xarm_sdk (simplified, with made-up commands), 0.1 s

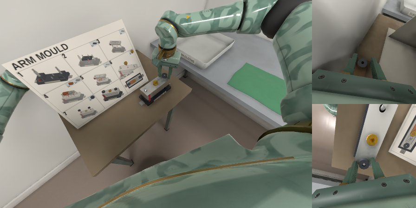R 527 -208 91, 1 0 -100, 61 79 0, 36. L 715 221 55, 49 -65 -58, -80 -60 0, 37. Base. Camera 170 -24 481, 48 -18 -86, -36 -93 0
right.set_servo_cartesian([526.7, -208.0, 90.6, 179.9, 0.3, 142.4])
right.set_gripper_position(278)
left.set_servo_cartesian([715.3, 220.7, 54.9, -179.7, -54.7, -53.3])
left.set_gripper_position(287)
base.move(0.0, 0.0, 0.0)

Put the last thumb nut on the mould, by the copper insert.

right.set_servo_cartesian([527.0, -208.9, 90.0, 179.9, 0.3, 125.4])
right.set_gripper_position(154)
base.move(0.1, -0.1, 0.0)
